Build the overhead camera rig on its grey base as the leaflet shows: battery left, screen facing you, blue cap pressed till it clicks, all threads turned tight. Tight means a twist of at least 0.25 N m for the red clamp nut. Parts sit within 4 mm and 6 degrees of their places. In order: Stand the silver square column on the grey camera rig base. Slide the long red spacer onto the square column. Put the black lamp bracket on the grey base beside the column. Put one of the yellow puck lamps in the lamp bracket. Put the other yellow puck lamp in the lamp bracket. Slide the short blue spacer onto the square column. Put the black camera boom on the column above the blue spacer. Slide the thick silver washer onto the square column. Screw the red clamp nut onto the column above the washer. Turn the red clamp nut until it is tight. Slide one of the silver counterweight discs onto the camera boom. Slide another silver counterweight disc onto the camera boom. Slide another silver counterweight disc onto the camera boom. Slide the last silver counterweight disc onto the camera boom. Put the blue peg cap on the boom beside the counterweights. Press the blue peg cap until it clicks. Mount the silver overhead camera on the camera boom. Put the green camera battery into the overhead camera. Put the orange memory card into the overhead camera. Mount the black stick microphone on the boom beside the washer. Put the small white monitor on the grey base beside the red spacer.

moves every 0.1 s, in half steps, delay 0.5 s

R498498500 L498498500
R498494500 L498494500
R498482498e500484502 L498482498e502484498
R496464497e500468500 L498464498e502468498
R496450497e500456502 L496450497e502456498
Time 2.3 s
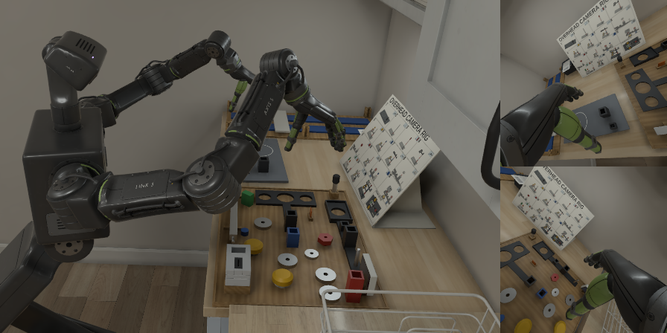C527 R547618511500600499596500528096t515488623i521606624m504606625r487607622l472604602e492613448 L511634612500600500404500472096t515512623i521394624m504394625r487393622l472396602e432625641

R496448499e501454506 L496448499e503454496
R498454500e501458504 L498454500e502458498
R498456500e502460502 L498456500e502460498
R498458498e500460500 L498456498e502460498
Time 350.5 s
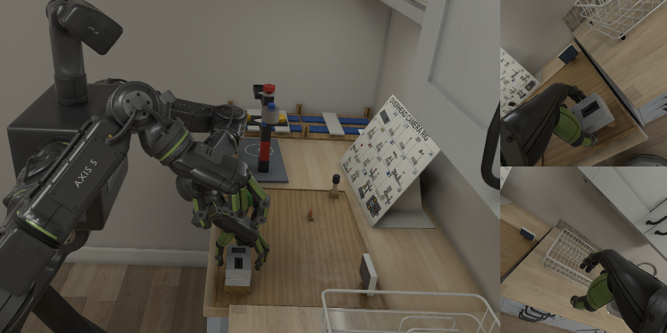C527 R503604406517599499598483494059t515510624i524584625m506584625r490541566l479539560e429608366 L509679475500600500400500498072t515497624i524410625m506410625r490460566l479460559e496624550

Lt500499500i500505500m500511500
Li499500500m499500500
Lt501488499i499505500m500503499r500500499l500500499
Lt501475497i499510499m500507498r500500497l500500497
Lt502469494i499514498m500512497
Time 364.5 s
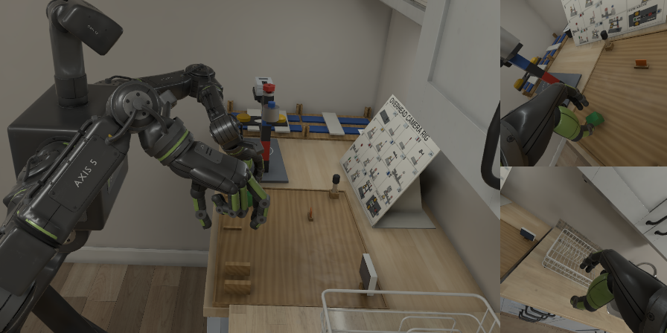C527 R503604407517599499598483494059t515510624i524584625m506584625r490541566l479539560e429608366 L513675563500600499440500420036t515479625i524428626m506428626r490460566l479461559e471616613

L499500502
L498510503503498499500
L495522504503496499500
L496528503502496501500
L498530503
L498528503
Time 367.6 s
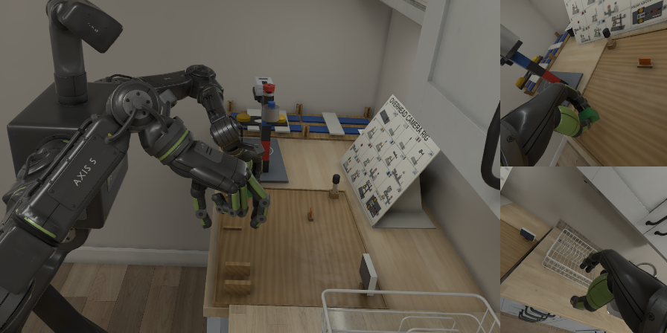C527 R503604407517599499598483494059t515510624i524584625m506584625r490541566l479539560e429608366 L513675564500600501441501419014t515468624i524439625m506438625r490460559l479460553e471616613

L498488503
L496462507r500498499e495472502
Re500498500 L490436517501498498500e485442510
L482418531e466428520
L481412547500494500500e449428529
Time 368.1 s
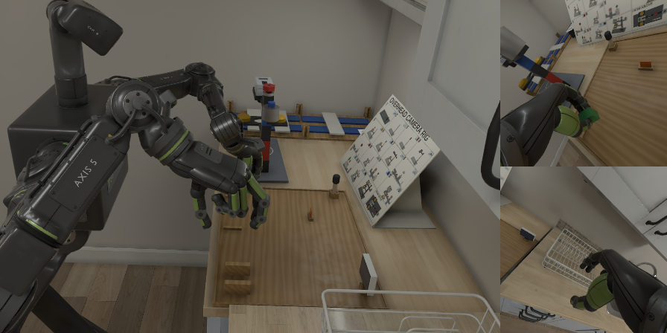C527 R503604407517599499598483494059t515510624i524584625m506584625r490541566l479539560e429608366 L513673564500600501441501419014t515468624i524439625m506438625r490459557l479459551e471615613

L478416559499488502500e441446531
L482416568500484500500e437456531
L486422575500482500500e440470526
L488428578499480502500e441478524
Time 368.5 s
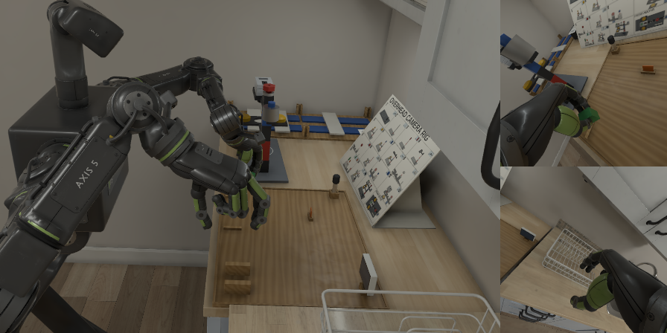C527 R503603407516599499598484494059t515510624i524584625m506584625r490541566l479539560e429608366 L512663567501600501442501419014t515468624i524439625m506438625r490457556l478459551e467604616

L490430579499478502500e445480520
L493432581500478500500e453484515
L499436584501478498500e464494512
L501440588500476500500e472500509
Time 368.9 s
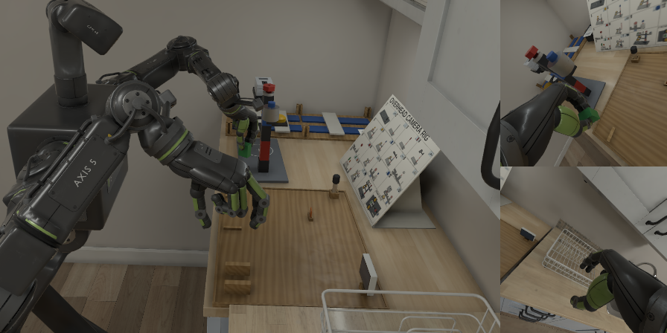C527 R503604407517599499598483494059t515510624i524584625m506584625r490541566l479539560e429608366 L508647577501600500448501415014t515468624i524439625m506438625r490457556l478459551e456596621

L505442590500476500500e479494504
L509446590500476500500e484484500
L511448591501476498500e490480497
L515452591501476498500e498482495
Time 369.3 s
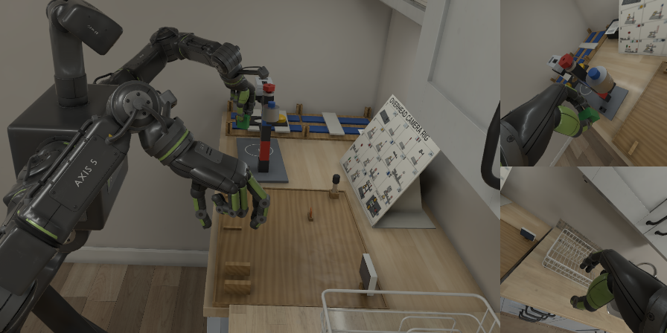C527 R503604407517599499598483494059t515510624i524584625m506584625r490541566l479539560e429608366 L507631597500600499464499407014t515468624i524439625m506438625r490457556l478459551e442592627

L519456593503478499500e508482491
L522460595503480499500
L527464595501480498500
L529470595501482498500
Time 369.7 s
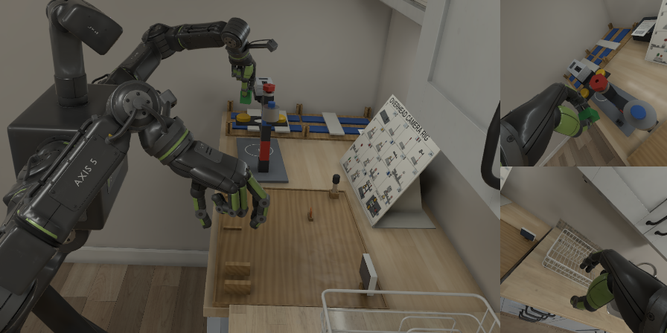C527 R503603407517599499598483494059t515510624i524584625m506584625r490541566l479539560e429608366 L508620614500600498479498402014t515468624i524439625m506438625r490457556l478459551e439591627

L533478597501486498500
L533492592503490499500
L534510583503494499500
L529526562
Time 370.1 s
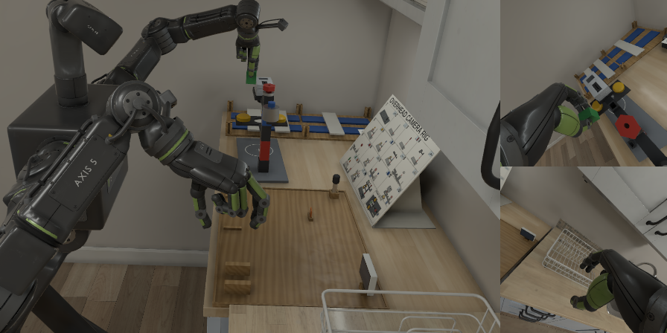C527 R503604407517599499598483494059t515510624i524584625m506584625r490541566l479539560e429608366 L512611635500600498496498400014t515468624i524439625m506438625r490457556l478459551e440587625

L518536533
L508534511
L499518502
hold
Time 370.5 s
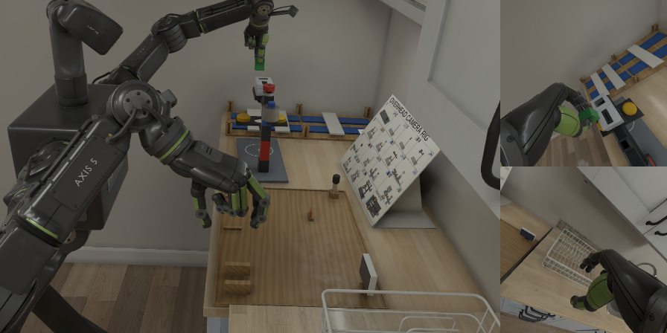C527 R503603407517599499598483494059t515510624i524584625m506584625r490541566l479539560e429608366 L518607656501600496507496400014t515468624i524439625m506438625r490457556l478459551e449584621

L499496497
hold
L499500497t503477491
L498504499501500498500
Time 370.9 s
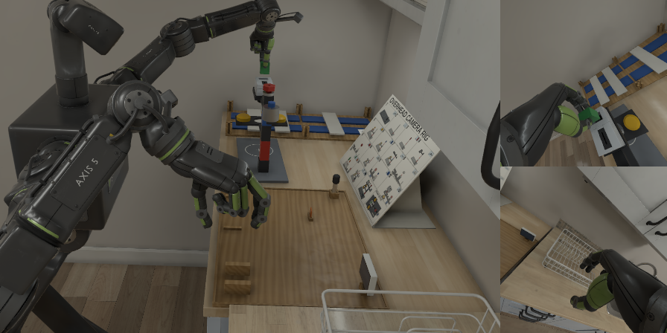C527 R503604407517599499598483494059t515510624i524584625m506584625r490541566l479539560e429608366 L523614665501600497508497400014t515468624i524439625m506438625r490457556l478459551e453587620

L496508503
L495508502
L496508500
L498508499
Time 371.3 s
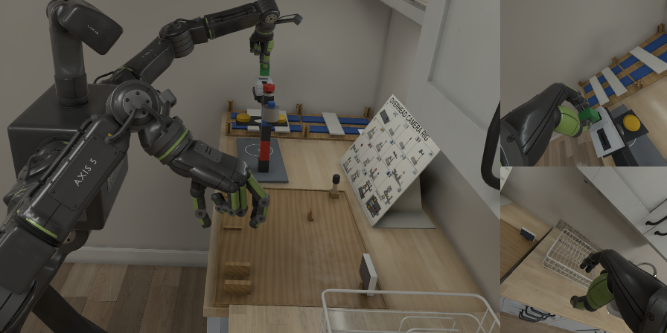C527 R503603407517599499598483494059t515510624i524584625m506584625r490541566l479539560e429608366 L522614665501600498508498400014t515468624i524439625m506438625r490457556l478459551e453587620

L498508499
L498508499
L497510498
L497510498
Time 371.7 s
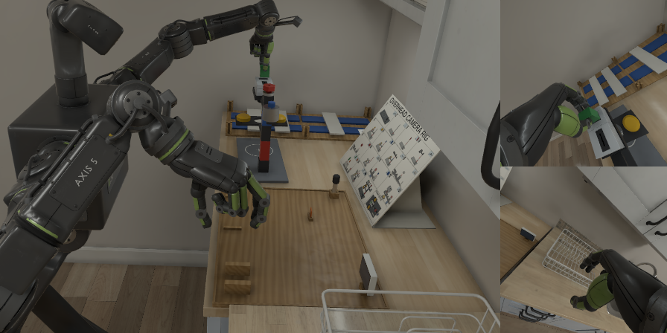C527 R503604407517599499598483494059t515510624i524584625m506584625r490541566l479539560e429608366 L522616665502600498508498400014t515468624i524439625m506438625r490457556l478459551e452588621

L498496499
hold
hold
hold
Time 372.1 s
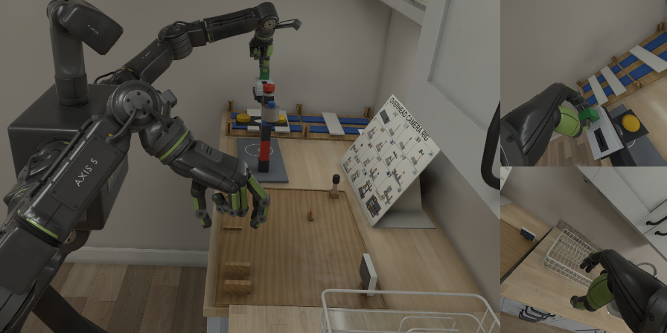C527 R503604407517599499598483494059t515510624i524584625m506584625r490541566l479539560e429608366 L522619665502600498508498400014t515468624i524439625m506438625r490457556l478459551e451589622

hold
hold
L497484498
L499474497
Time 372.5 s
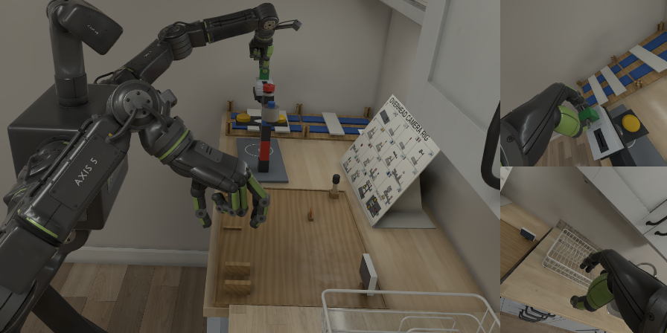C527 R504604407517599499598483494059t515510624i524584625m506584625r490541566l479539560e429608366 L523619665502600498508498400014t515468624i524439625m506438625r490457556l478459551e452589621

L499478497
hold
hold
hold
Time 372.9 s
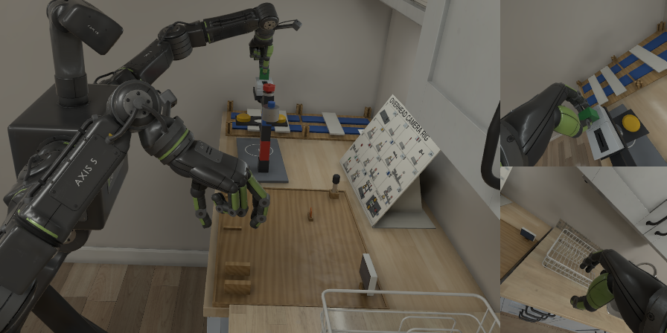C527 R503603407517599499598483494059t515510624i524584625m506584625r490541566l479539560e429608366 L522619665502600498508498400014t515468624i524439625m506438625r490457556l478459551e452589621

hold
hold
L497496498
hold
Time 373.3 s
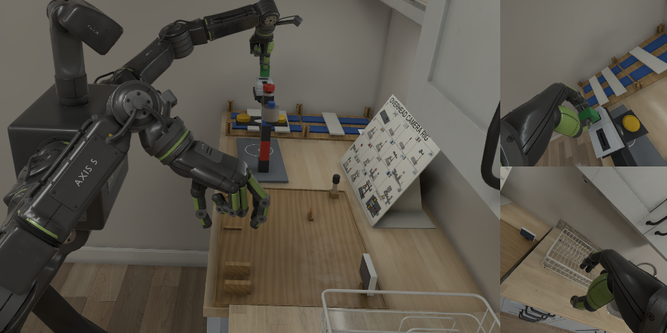C527 R503604407517599499598483494059t515510624i524584625m506584625r490541566l479539560e429608366 L523615665502600498508498400014t515468624i524439625m506438625r490457556l478459551e453588620

hold
L497498498
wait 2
L497502501500502500500
L497506501
L496508500500502500500
L496508500
L498508499
L498510499
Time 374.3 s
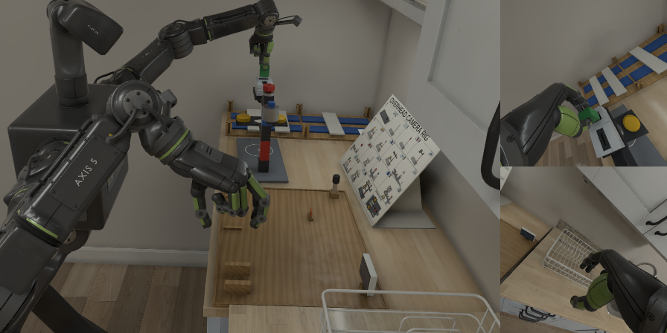C527 R503604407517599499598483494059t515510624i524584625m506584625r490541566l479539560e429608366 L522616665502600498508498400014t515468624i524439625m506438625r490457556l478459551e452588621

L497510498
L497510498
L498508499
L498508499
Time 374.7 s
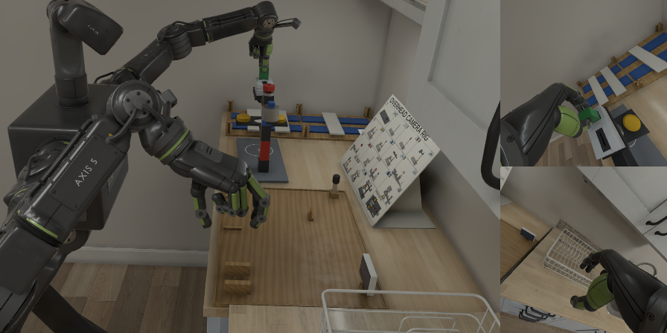C527 R503603407517599499598483494059t515510624i524584625m506584625r490541566l479539560e429608366 L522618665502600498507498400014t515468624i524439625m506438625r490457556l478459551e451589622

L498508499
L498508499
L497508496
L497508496
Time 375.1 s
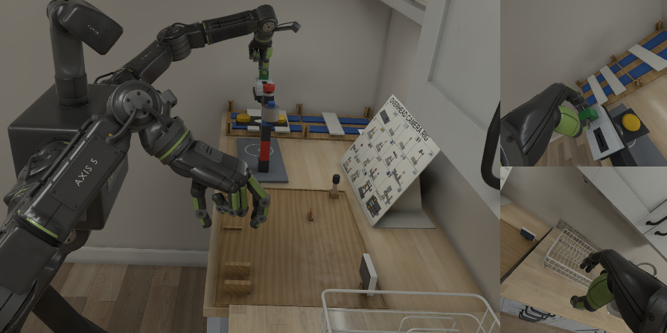C527 R503603407517599499598483494059t515510624i524584625m506584625r490541566l479539560e429608366 L522621665501600498507498400014t515468624i524439625m506438625r490457556l478459551e451590622

L497508498
hold
L498496499
hold
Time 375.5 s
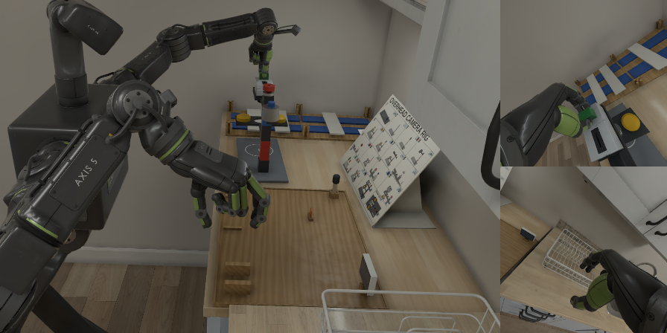C527 R503604407517599499598483494059t515510624i524584625m506584625r490541566l479539560e429608366 L522623665502600498507498400014t515468624i524439625m506438625r490457556l478459551e450591623

hold
L497498498
hold
hold
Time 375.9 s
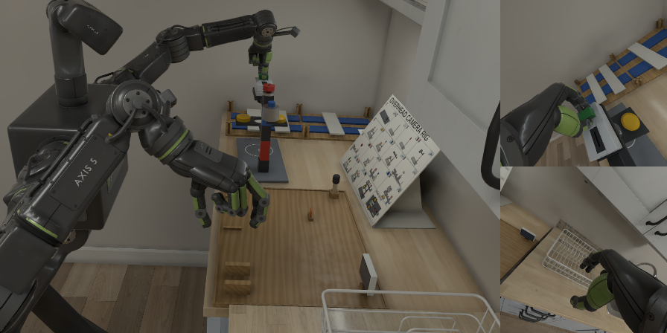C527 R503603407517599499598483494059t515510624i524584625m506584625r490541566l479539560e429608366 L522624665502600498507498400014t515468624i524438625m506438625r490457556l478459551e450592624

Lt502480494m500509497
L499498497t501491498i499505499m500504499
Lt500501500i500499500m500499500
Lt500503500i500498500m500498500
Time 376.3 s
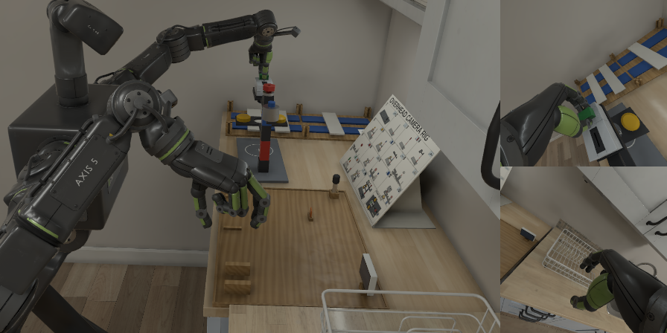C527 R503604407516599499598483494059t515510624i524584625m506584625r490541566l479539560e429608366 L522624665502600498507498400014t515468624i524438625m506438625r490457556l478459551e450592623

Lt500504500i500496500m500496500
Lt500507500i500494500m500494500r500501502l500501502
Lt500507500r500502506l500502505
Lt500506500i500498500r500501504l500501504
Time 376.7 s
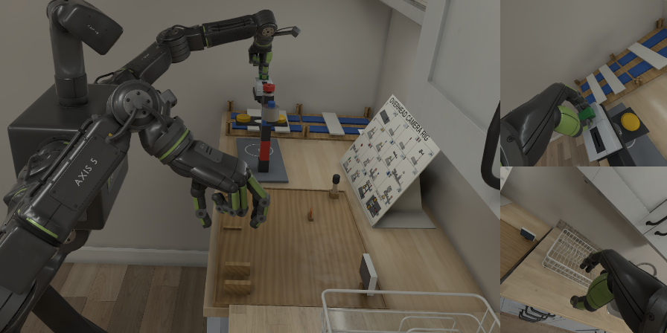C527 R503603407517599499598483494059t515510624i524584625m506584625r490541566l479539560e429608366 L522624665502600498507498400015t515468624i524438626m506438626r490457556l478459551e450592623

Lt500504500r500503504
L496478500r500502504l500500502
L497452498t500500501i500504500m500503500r500501505l501501504
L503428483t500495501i500506500m500506500l501501504
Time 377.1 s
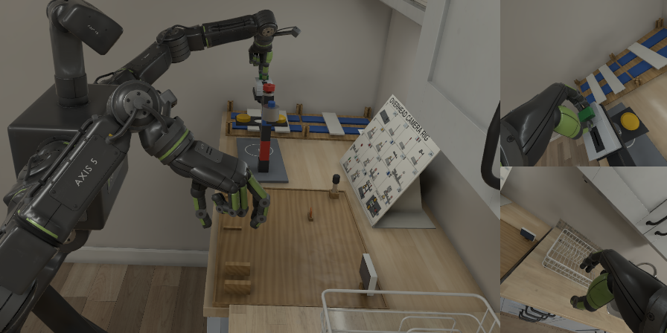C527 R503604407517599499598483494059t515510624i524584625m506584625r490541566l479539560e429608366 L522624665502600498507498400026t515473624i524432626m506432626r490458557l478459552e450592623

L509416464t500494500r500499502
L516430438503504499500t500493500
L525456415502510501500t500492498i499504499m500504499r500500499e512472479
L527480403500520500500t500498500i500500499m500501500r499500500
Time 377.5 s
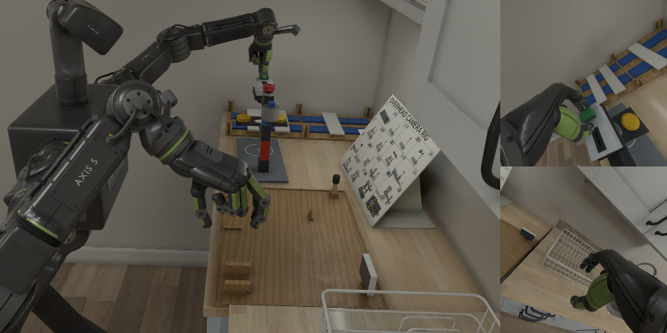C527 R503604407517599499598483494059t515510624i524584625m506584625r490541566l479539560e429608366 L522621665502600498507498400032t515478624i524431626m506430626r490461563l478460556e450591623

L529496399500528500500i500499500r499500500
L527508403499532502500r500500501
L528516406499536502500m500499500r501500500
L527520412500536500500e504500497
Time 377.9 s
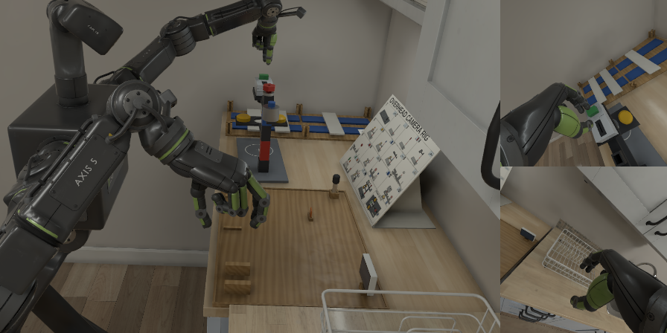C527 R503604407517599499598483494059t515510624i524584625m506584625r490541566l479539560e429608366 L526606653502600499503499400017t515470624i524438626m506437625r490460566l479461560e455583617

L525524415500536500500e504500497
L522526420500538500500e505504498
L520530424499538502500
L520532428497536501500
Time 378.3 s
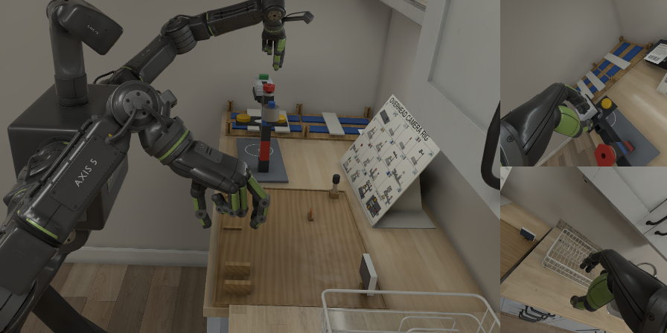C527 R503604407517599499598483494059t515510624i524584625m506584625r490541566l479539560e429608366 L533607631501600499480499402018t515470625i524437626m506437625r490460566l479461560e455583617

L520532431498536499500
L519536433500536500500
L518536435500536500500
L517538436500538500500e511508497
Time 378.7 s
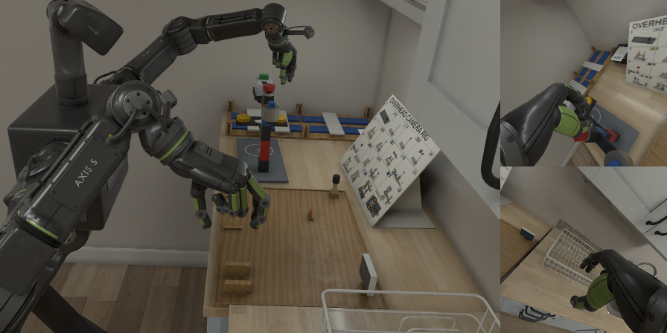C527 R503604407517599499598483494059t515510624i524584625m506584625r490541566l479539560e429609366 L538613614500600500454500411018t515470625i524437626m506437625r490460566l479461560e457584616

L517540436500538500500e512508495
L517542436500536500500e517512494
L517546436498536499500e518514492
L517548436498536499500
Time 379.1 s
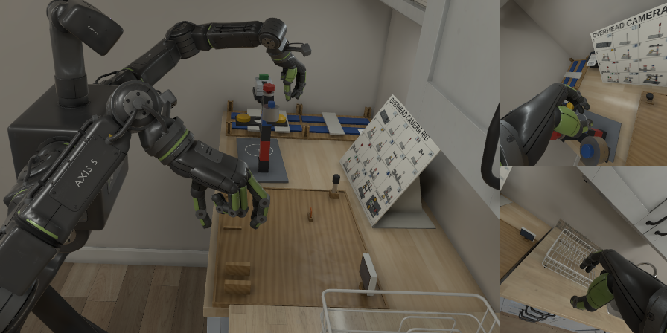C527 R503604407517599499598483494059t515510624i524584625m506584625r490541566l479539560e429608366 L543620600499600500434500425018t515470625i524437626m506437625r490460566l479461560e459586616

L517552436500536500500
L518554435500538500500
L518560435500538500500
L518566435498536499500
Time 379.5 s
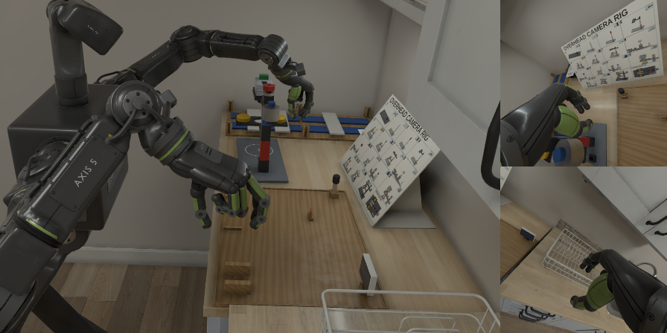C527 R503604407517599499598483494059t515510624i524584625m506584625r490541566l479539560e429608366 L548631584499600501414500449018t515470625i524437626m506437625r490460566l479461560e463589614

L519572433498534499500e533526477
L518578435499530497500e536526472
L517580441499524497500
L514582451500514500500
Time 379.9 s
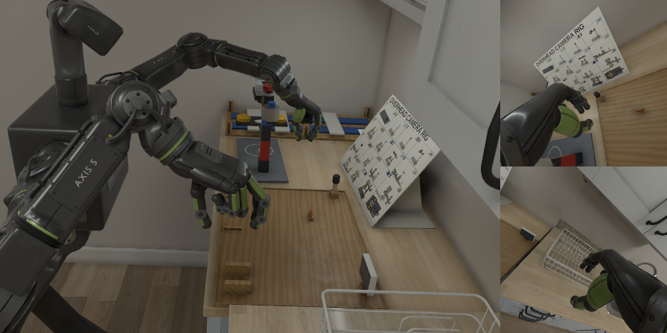C527 R503604407517599499598483494059t515510624i524584625m506584625r490541566l479539560e429609366 L552641572499600501404499472018t515470625i524437626m506437625r490460566l479461560e467592612

L511580460500506500500
L506570473
L501556489
L498532499e507510492
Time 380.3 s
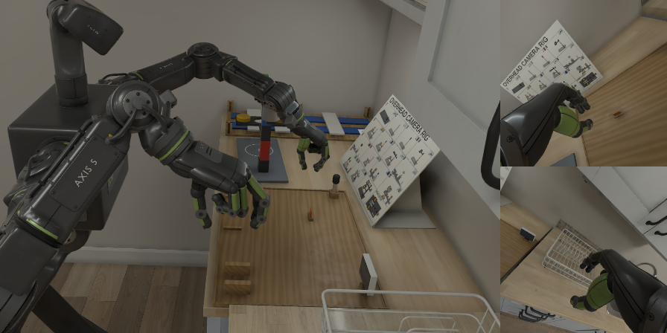C527 R503604407517599499598483494059t515510624i524584625m506584625r490541566l479539560e429608366 L557660556500600502400500498018t515470625i524437626m506437625r490460566l479461560e476600606

L496512503e502498497
hold
hold
L499496502
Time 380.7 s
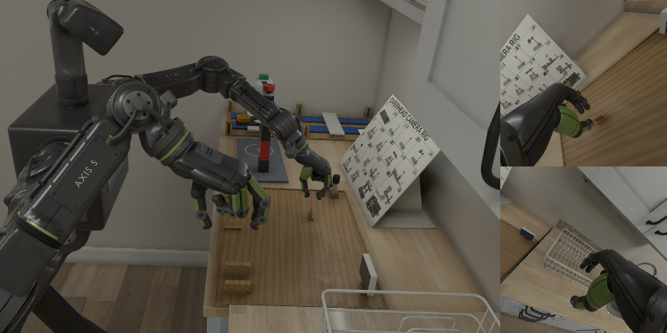C527 R504604406517599499598483494059t515510624i524584625m506584625r490541566l479539560e429608366 L559676549499600502400499501018t515470625i524437626m506437625r490460566l479461560e482608601

hold
hold
L500498504
hold
hold
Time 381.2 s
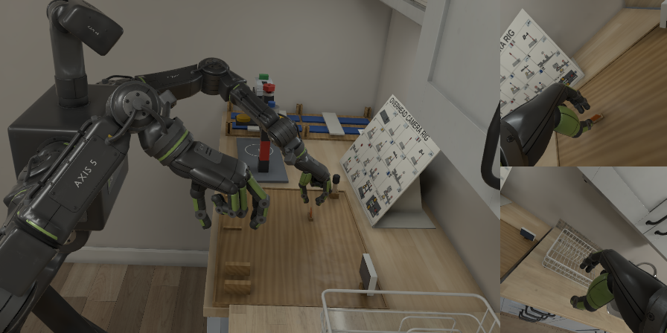C527 R503604407517599499598483494059t515510624i524584625m506584625r490541566l479539560e429608366 L559677549500600502400500501018t515470625i524437626m506437625r490460566l479461560e482607600

L498510499497500501500
L497522496496502503500
L499530497497502501500
L501530498
L497526501
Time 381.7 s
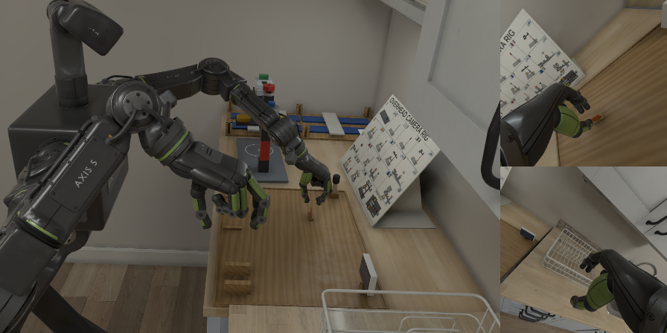C527 R503604407517599499598483494059t515510624i524584625m506584625r490541566l479539560e429608366 L559677550500600502400500501018t515470625i524437626m506437625r490460566l479461560e482607600

L497518501
L497510501
L497502501497500501500
hold
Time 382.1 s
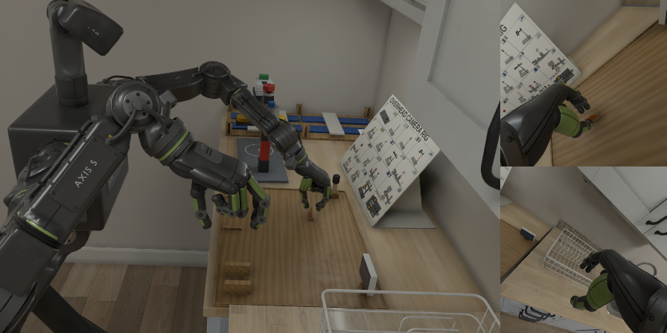C527 R503604407517599499598483494059t515510624i524584625m506584625r490541566l479539560e429608366 L560683549499600500400499501018t515470625i524437626m506437625r490460566l479461560e482610600

L498498503500500500500t500493500i500506500m500505500
hold
Lt500494500i500506500m500505500
Lt500494500i500506500m500505500
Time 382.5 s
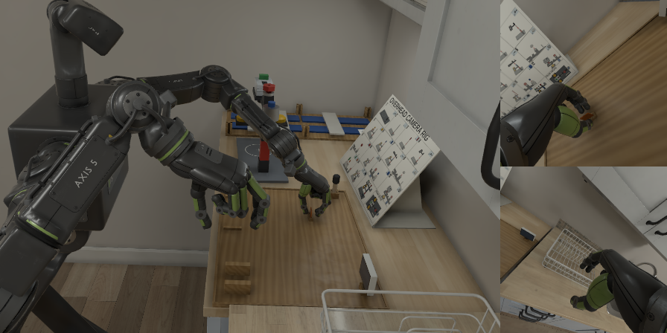C527 R503604407517599499598483494059t515510624i524584625m506584625r490541566l479539560e429608366 L559687548499600500400499502018t515470625i524437626m506437625r490460566l479461560e483613599

Lt500494500i500506500m500505500
Lt500494500i500506500m500506500
L497494501t500495499i499503499m500501499
L497478501t501489495i498505497m500503497r500500498l500500498
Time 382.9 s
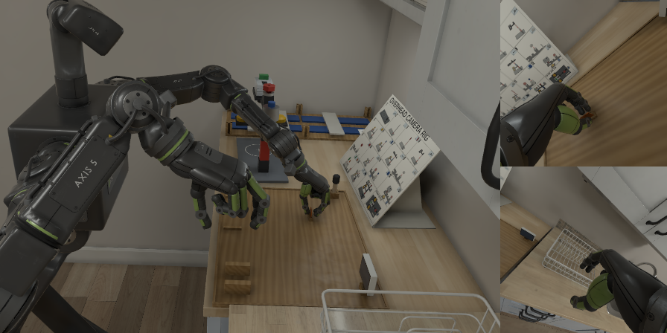C527 R503604407517599499598483494059t515510624i524584625m506584625r490541566l479539560e429608366 L559687549499600499400499502007t515464625i524442626m506441625r490460566l479461560e483613600

L499460502t502482492i498507496m499506496r500500497
L499452502t502482492i498509496m499508496l501500497
L496456503r500500497
L497472501t502484494r500500497l501499497
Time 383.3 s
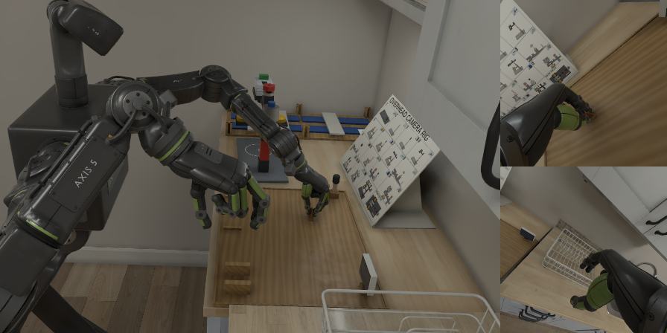C527 R503604407517599499598483494059t515510624i524584625m506584625r490541566l479539560e429608366 L559686549499600500400499502000t515461626i524447626m506446626r490460566l479461560e483613600

L499490502
L499498502r500500497l500500498
Ll500500498
Lr499500497l500500498
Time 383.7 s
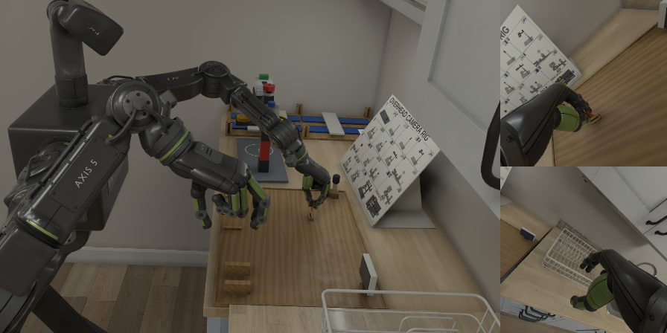C527 R503604407517599499598483494059t515510624i524584625m506584625r490541566l479539560e429608366 L559679548499600499400499502000t515458624i524447625m506446625r491460563l479461557e482610600

hold
Lr500499498l500499499
hold
hold
L500478516r499498499l500499499e495484504
